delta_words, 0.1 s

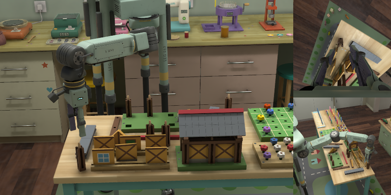R -238 676 1277, 0 100 1, -46 -1 89, 44. Base. Camera 831, -1 41 91, 100 3 0

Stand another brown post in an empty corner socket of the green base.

R left 3 down 18 near 8 tipnear 1 B500500500
